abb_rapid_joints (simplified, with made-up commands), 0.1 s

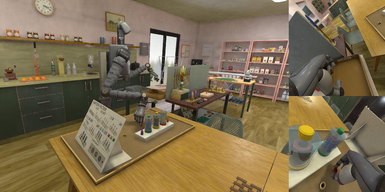R joints -30 14 16 114 -17 -98 104, 202 -464 828, 0 -1 -100, -42 -91 1, 5, tips 15 31 125, 16 60 126, 6 43 68, -10 40 60, -21 40 54. L joints 4 32 12 117 51 -88 -21, 460 320 1018, 0 0 -100, -86 51 0, 28, tips 16 -17 107, 16 -77 108, 6 -44 74, -10 -40 66, -21 -39 59. Torso joints 838. Base. Camera 55 -1550 1361, 14 95 -27, 99 -14 3
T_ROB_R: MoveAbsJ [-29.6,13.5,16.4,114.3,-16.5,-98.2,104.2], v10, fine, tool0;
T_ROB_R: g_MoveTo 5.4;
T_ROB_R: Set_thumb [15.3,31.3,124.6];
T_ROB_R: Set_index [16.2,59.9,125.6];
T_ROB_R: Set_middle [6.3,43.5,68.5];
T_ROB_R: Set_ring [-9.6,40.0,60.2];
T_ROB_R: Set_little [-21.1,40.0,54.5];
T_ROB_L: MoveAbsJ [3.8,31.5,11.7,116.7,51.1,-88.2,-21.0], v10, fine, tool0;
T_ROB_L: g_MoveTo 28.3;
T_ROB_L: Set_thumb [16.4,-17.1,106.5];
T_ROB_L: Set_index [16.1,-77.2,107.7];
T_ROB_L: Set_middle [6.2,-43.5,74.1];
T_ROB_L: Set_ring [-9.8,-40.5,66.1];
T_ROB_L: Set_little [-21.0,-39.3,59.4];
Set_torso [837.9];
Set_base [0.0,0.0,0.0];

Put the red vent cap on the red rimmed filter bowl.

T_ROB_R: MoveAbsJ [-29.4,16.0,17.0,121.1,-14.8,-104.6,100.9], v300, fine, tool0;
T_ROB_R: g_MoveTo 0.0;
T_ROB_R: Set_thumb [16.2,42.0,121.8];
T_ROB_R: Set_index [17.5,50.0,122.6];
T_ROB_R: Set_middle [6.3,43.5,65.5];
T_ROB_R: Set_ring [-9.6,41.0,57.2];
T_ROB_R: Set_little [-21.1,41.0,52.5];
T_ROB_L: MoveAbsJ [3.7,31.5,11.6,116.6,51.0,-88.0,-21.1], v10, fine, tool0;
T_ROB_L: g_MoveTo 28.1;
T_ROB_L: Set_thumb [16.4,-16.7,106.3];
T_ROB_L: Set_index [15.9,-76.5,107.4];
T_ROB_L: Set_middle [6.3,-43.5,73.6];
T_ROB_L: Set_ring [-9.8,-40.6,65.6];
T_ROB_L: Set_little [-20.7,-39.3,59.3];
Set_torso [839.2];
